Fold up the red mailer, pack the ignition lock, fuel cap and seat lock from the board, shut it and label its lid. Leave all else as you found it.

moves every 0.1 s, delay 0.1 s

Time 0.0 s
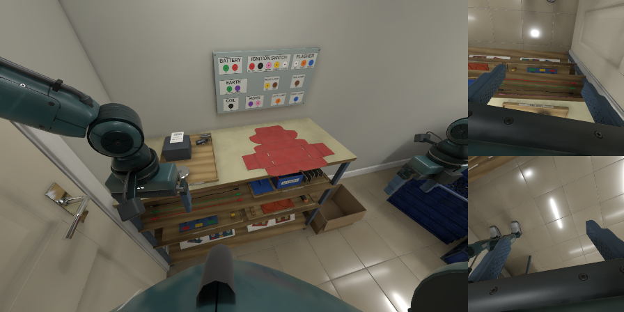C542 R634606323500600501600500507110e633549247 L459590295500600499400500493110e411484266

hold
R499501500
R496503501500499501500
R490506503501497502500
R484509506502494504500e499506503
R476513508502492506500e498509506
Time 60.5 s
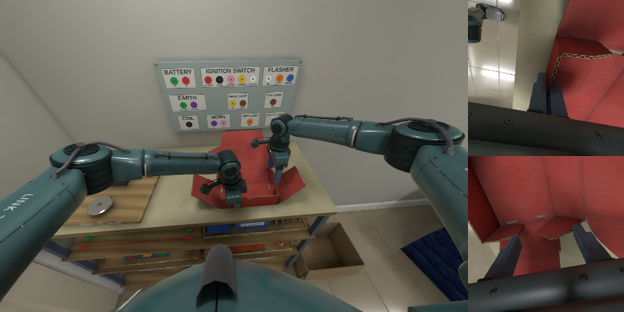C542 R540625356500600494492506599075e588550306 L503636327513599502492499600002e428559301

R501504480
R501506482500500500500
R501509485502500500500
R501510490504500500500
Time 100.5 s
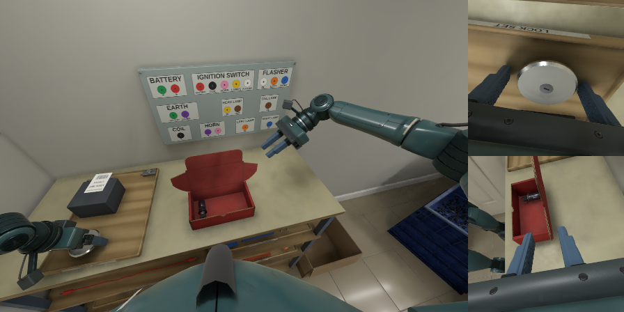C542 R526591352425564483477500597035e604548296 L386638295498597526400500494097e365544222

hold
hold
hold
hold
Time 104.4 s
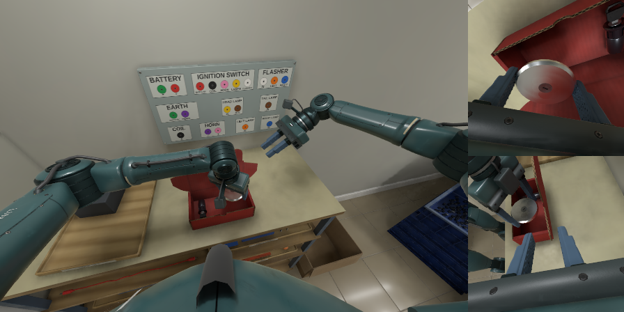C542 R526590352425564483477500597035e604548296 L500619329511596524409500542078e421566297

L498519506e501504499
L498529505
L499532504
L499531501
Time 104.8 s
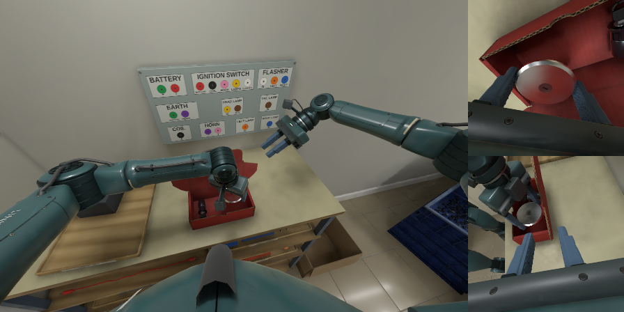C542 R526590352425564483477500597035e604548296 L499625331511596524409500542078e421569297

L499524501
L499516500
L500510500
hold
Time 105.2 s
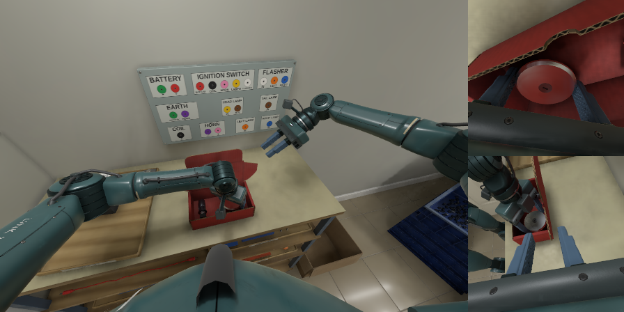C542 R526590352425564483477500597035e604548296 L499638331511597524409500542078e422574295

hold
hold
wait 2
L500500500500500500510
L500500500500500501507
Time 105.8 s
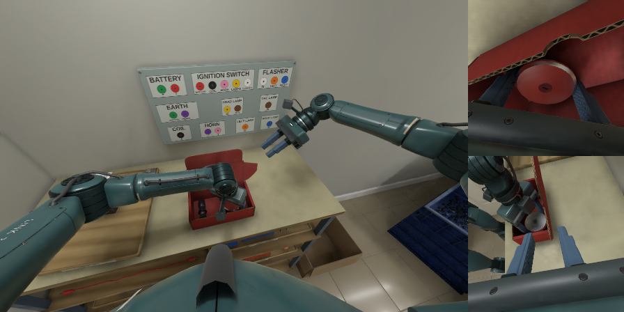C542 R526590352425564483477500597035e604548296 L499639331511596524409500542078e422575295

hold
hold
L499495499
L498486498
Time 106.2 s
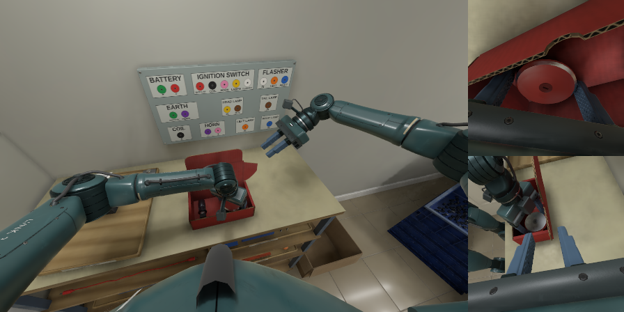C542 R526590352425564483477500597035e604548296 L499639331510597524409500542085e423575295

L497472496
L498458494e491480505
L490456490500497499500e485478503
L475464487500492499500
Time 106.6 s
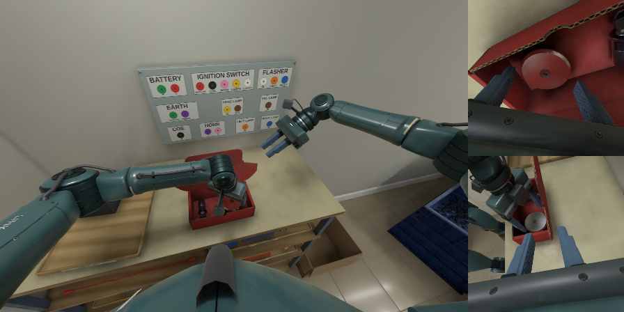C542 R526590352425564482477500597035e604548296 L498627330511597524409500542085e420570296

L460477484500486500500
L451488484500482500500
L447496483500481499500
L445498483500481499500
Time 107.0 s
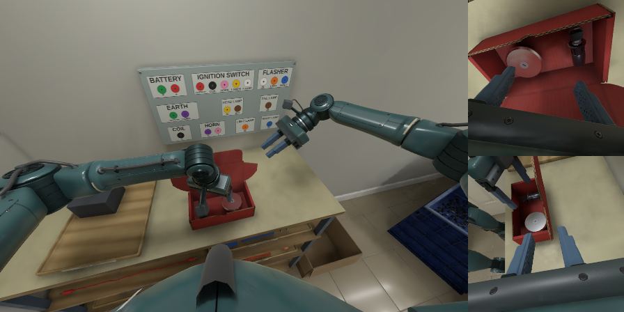C542 R526591352425564482477500597035e604548296 L483616323507596526403500524085e406565292

L445498483500481500500e457495468
L445498483500481500500e460490466
L447498484500481499500
L448499486500480499500
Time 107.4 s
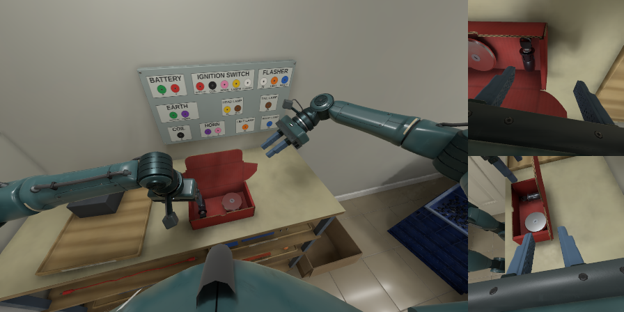C542 R526590352425564482477500597035e604548296 L462615317501596528400502499085e387563278

L453499491500480500500
L461499499501481500500
L469500507501481500500
L474500514500481500500
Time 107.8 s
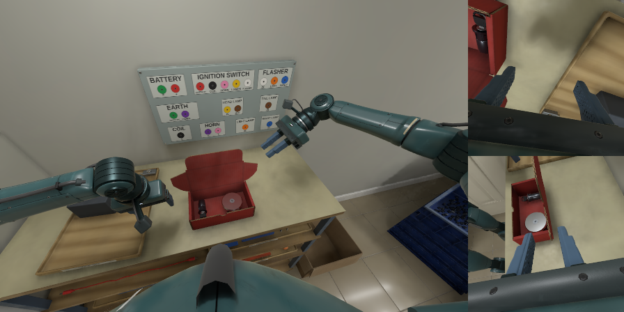C542 R526590352425564483477500597035e604548296 L439614313493596528406503467085e376560263

L479500519500481499500
L482500522501480499500
L485501524501480500500
L487501526501481500500
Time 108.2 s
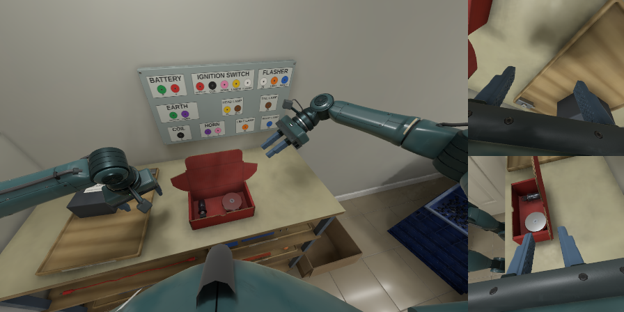C542 R526591352425564483477500597035e604548296 L429615320487596525419504441085e375559262

L488500527501481499500e509500515
L488500527501481499500
L488501526501481500500
L488501526501481500500
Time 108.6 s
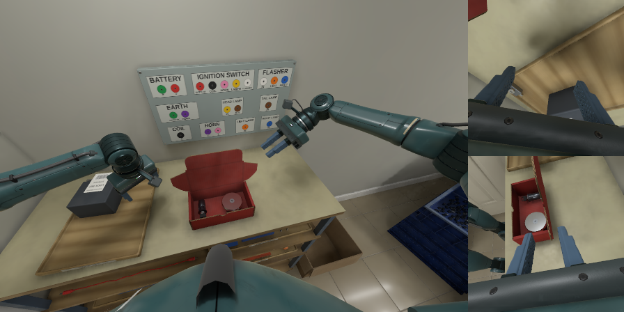C542 R526590352425564483477500597035e604548296 L423615332481596521440506420085e379560268

L488501527501481499500
L488501527501481499500
L488501526501481500500
L488500526501481500500
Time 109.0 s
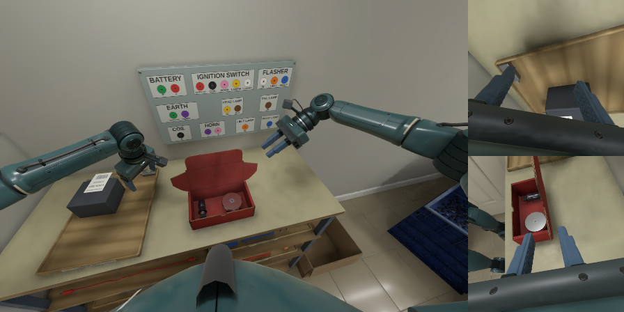C542 R526590352425564483477500597035e604548296 L418616343477596515465507406085e385562275

L488500527501481499500
L488501526501481499500
L488501526501481500500e521496520
L489501526501481500500e523494520
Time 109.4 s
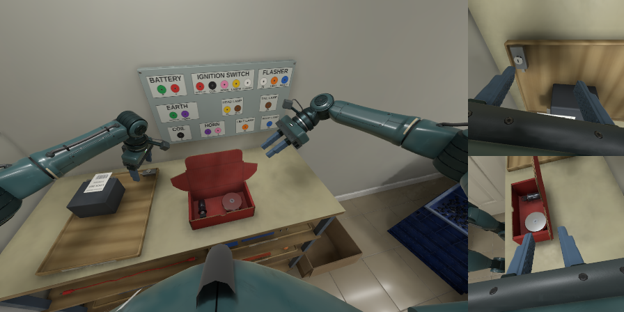C542 R526590352425564483477500597035e604548296 L413616353474596510490507401085e393562283

L490500524501483500500
L491501520501486500500
L494500514501491500500
L497500506501496500500
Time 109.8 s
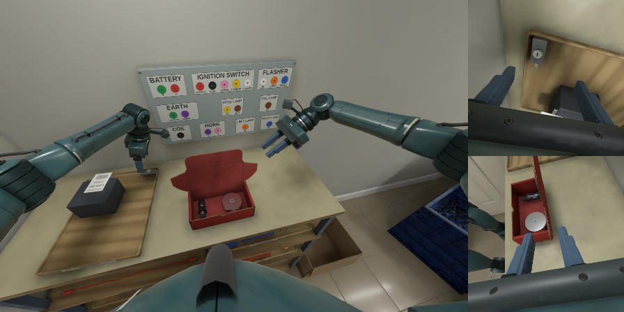C542 R526591352425564483477500597035e604548296 L408617365473596502519508402085e403560291

hold
hold
hold
L497506505500501500460
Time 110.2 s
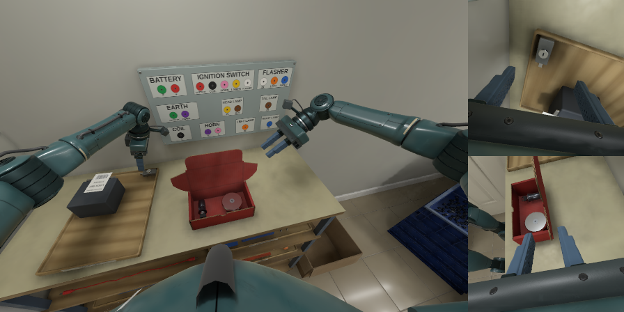C542 R526591352425564483477500597035e604548296 L408617366473596502523509403085e405560292

L494514509500503500460
L495524508500502500460
L498531504500501500465
L500531501
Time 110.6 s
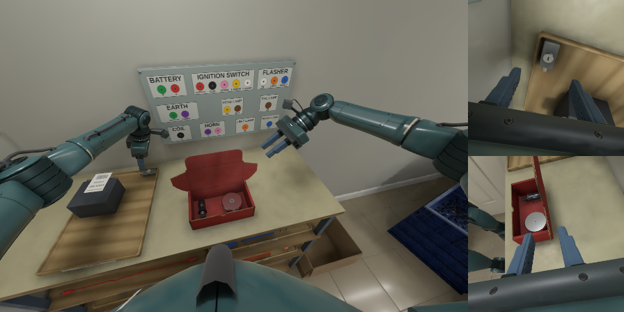C542 R526591352425564483477500597035e604548296 L406621369473596503521509403070e408562294

L500526500
L500522500
L500519500
L502512495
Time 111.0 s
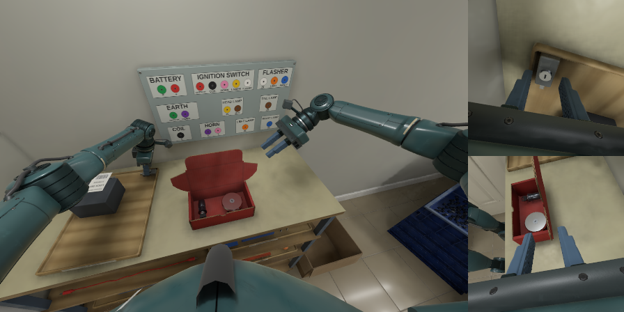C542 R526591352425564483477500597035e604548296 L406633369473596502520508402040e413567294

L503504491
L501502493
L500504497
hold
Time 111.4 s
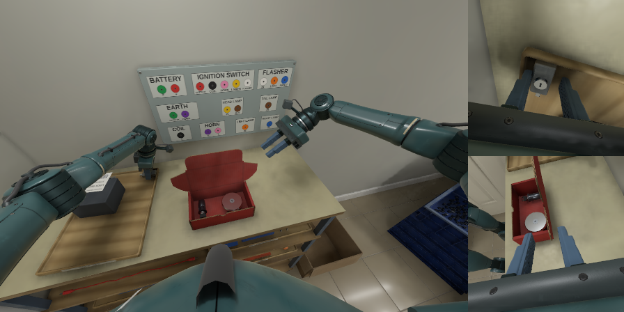C542 R526590352425564483477500597035e604548297 L407638367473596503520509402040e410569293

L500501500
hold
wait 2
L500500500500500500478
hold
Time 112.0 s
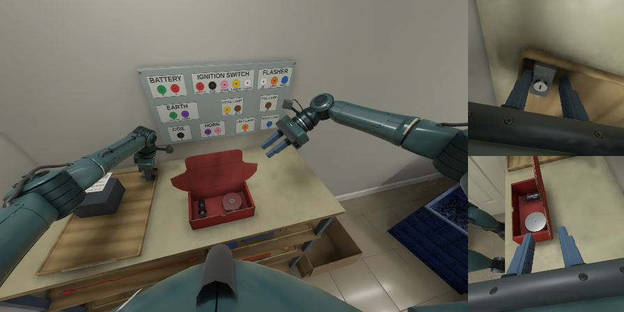C542 R526591352425564483477500597035e604548296 L407638366473596503520508402040e410569292

hold
hold
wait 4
L500498500
L500486500
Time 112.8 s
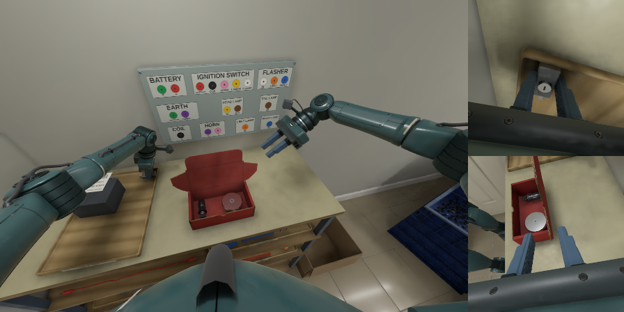C542 R526591352425564483477500597035e604548296 L407638367473596503520508402027e410569292

L500471500
L500456499e483480497
L502450496500501500500e481476497
L506457486499506500500e476484490
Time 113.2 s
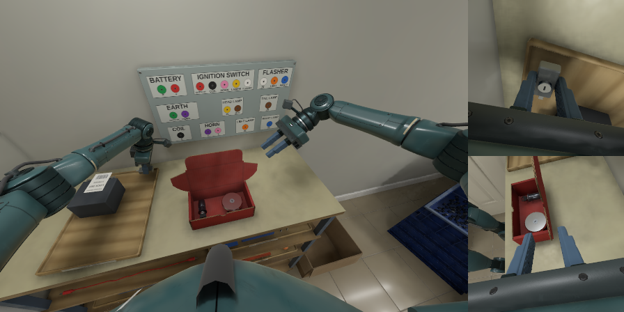C542 R526590352425564482477500597035e604548296 L407627366473596503520509402027e406565292

L511471475499512500500e471492483
L514486468499516501500e471499479
L516496465498518501500
L517502464498519501500
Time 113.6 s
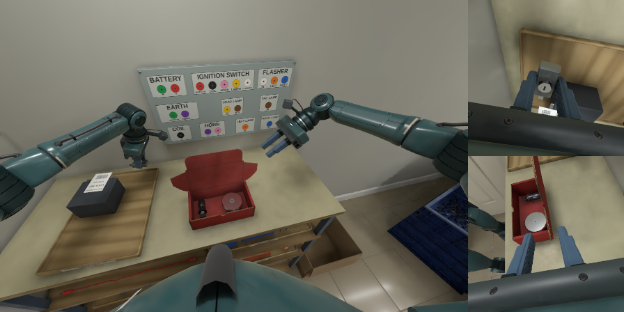C542 R526590352425564482477500597035e604548296 L411613357473596507505509400027e394560285

L517502465498520500500
L517502465498520500500
L517502465498519500500
L517501465498519501500
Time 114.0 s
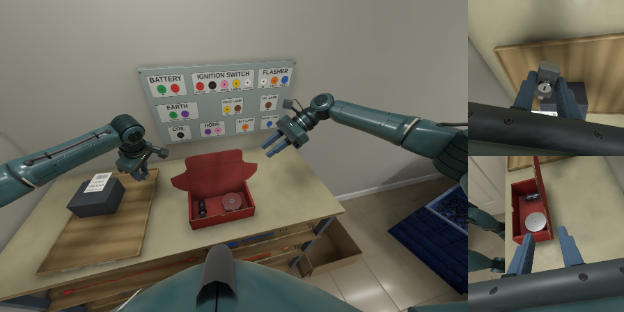C542 R526590352425564482477500597035e604548296 L417613344474596512479507402027e385561276

L517501465498519501500e487496484
L518501464499519500500
L518501465499519500500
L520502467498519501500
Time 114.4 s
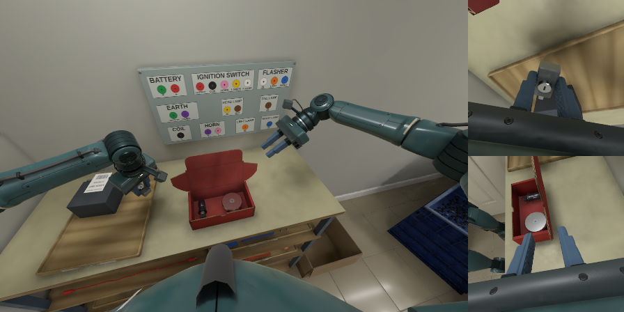C542 R526591352425564482477500597035e604548296 L425614327478596518449505414027e379561268

L523502471498519501500
L529502477498519500500
L535503485499519500500
L544504496499518501500e521508527
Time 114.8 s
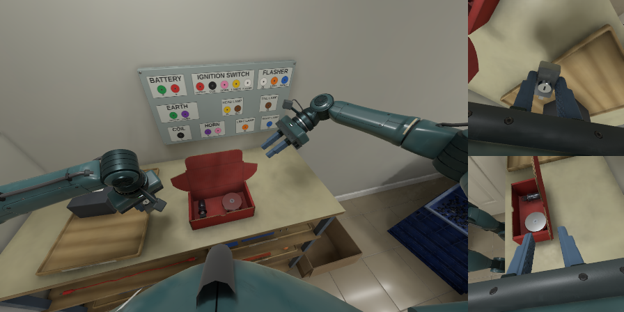C542 R526591352425564483477500597035e604548296 L435614314483596522427503432027e378562266

L551505505499517501500e531509536
L554505512499516500500e538511537
L555505514499515500500e541509535
L555504515499515500500e543505533
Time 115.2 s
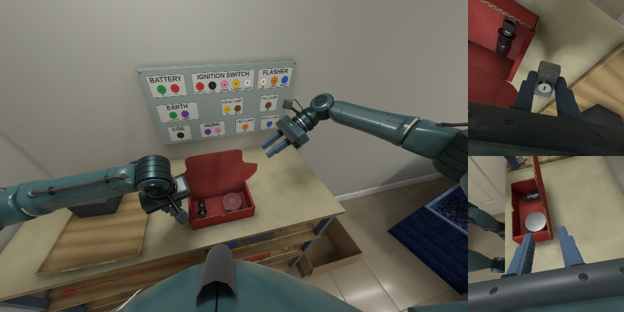C542 R526591352425564483477500597035e604548296 L453616314488596524413501451027e391566280

L553504515500514500500
L545504513500512500500
L534503509500510500500
L519502505
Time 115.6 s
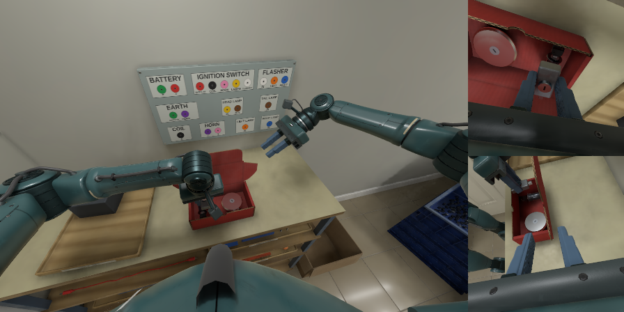C542 R526591352425564483477500597035e604548296 L476618320492597525405500470027e409568292

hold
hold
hold
L499509503
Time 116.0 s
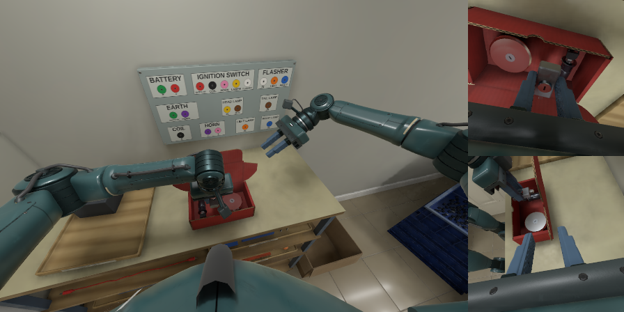C542 R526590352425564483477500597035e604548296 L483619322494597525403500477027e413569294

L498520505
L498530505
L499534504500501500500
L499532502e502511496
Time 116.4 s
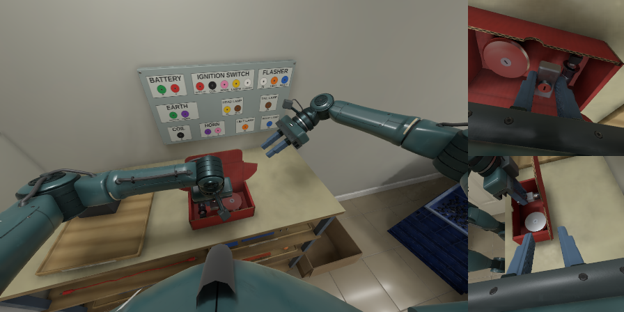C542 R526590352425564483477500597035e604548296 L483627324494597525403500476027e413572292

L499525502e502507497
L500517501
L500510500
L500505499
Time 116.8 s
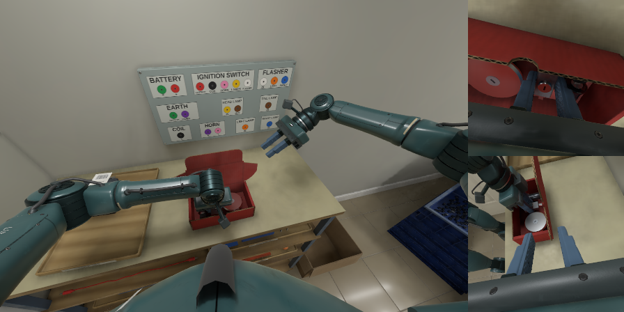C542 R526591352425564483477500597035e604548296 L483638324494597525403500477027e414576291

hold
hold
R500500500500500500497 L500502500500500500510
L500502500500500500507
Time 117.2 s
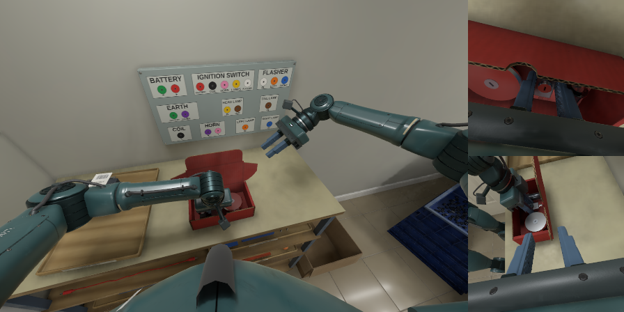C542 R526591352425564483477500597035e604548296 L483639325495597525403500477027e414577291

L500501500
hold
L500495499
L501486498
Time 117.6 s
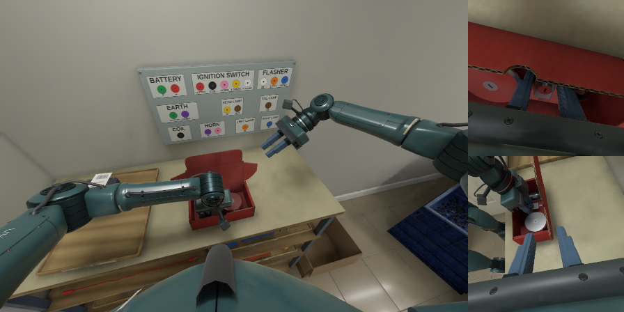C542 R526591352425564483477500597032e604548296 L483640324494597525403500477034e414577290

L500474496
L499462494
L493456493500502499500
L486456492500505497500e475479497
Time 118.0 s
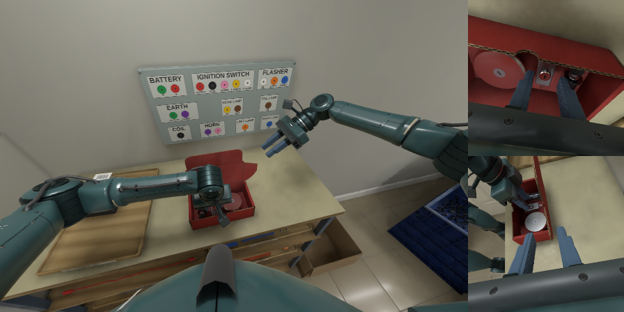C542 R526591352425564483477500597032e604548296 L483629323495596526403501477034e412573292

L479465492500509494500e465481488
L474478493500513492500e457484478
L472486494501515490500e454489469
L473489495501516490500
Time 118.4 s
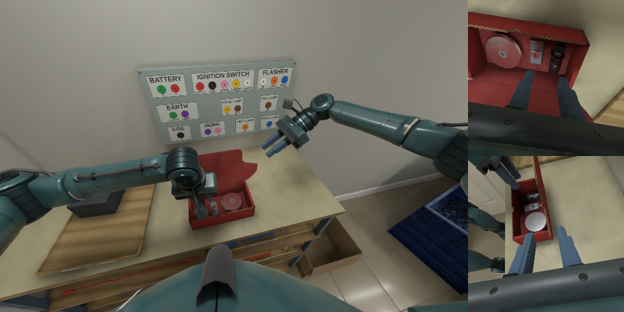C542 R526590352425564483477500597032e604548296 L474614319506596526401509490034e398565287

L474490496501516490500
L476491497502516491500
L479492499504516493500
L482493501506516494500
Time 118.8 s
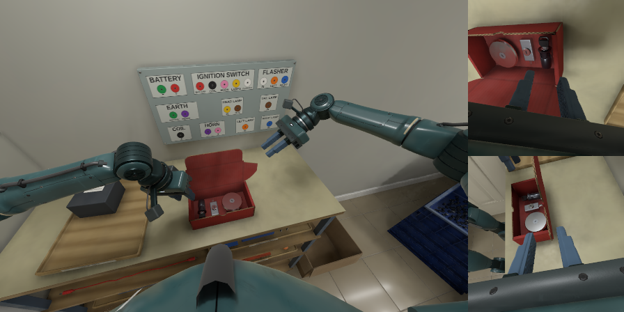C542 R526590352425564483477500597032e604548296 L463609318526593525404523514034e381561271

R496504499 L484495503507516494500
R489510498 L486497504507516495500
R480518496 L487497506508515496500
R471524494 L489497508510515496500
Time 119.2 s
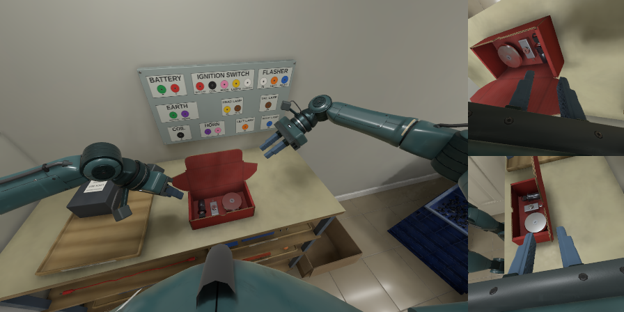C542 R524592352425564483477500597032e603549297 L456607319540588526412528539034e374558260

R468527492 L490499508510515497500
R471524493e486509508 L491499507510515497500
R475522494500500500500e486506508 L492499507510515497500
R477521495 L492499507510516497500
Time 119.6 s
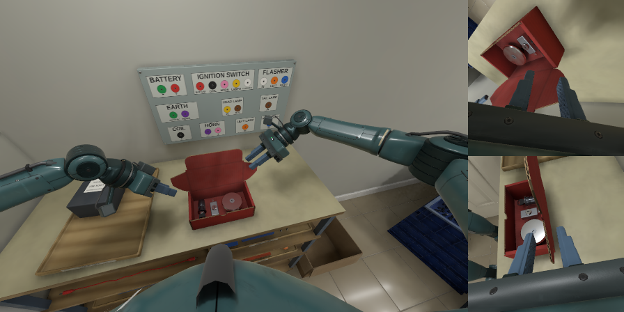C542 R511603349426564482477500597032e598554300 L451606322550582528425525561034e371557253

R480518495 L491498507509516497500
R484513496 L491498507510515497500
R490508498 L492498507510515497500
R496504499 L492499506510516497500
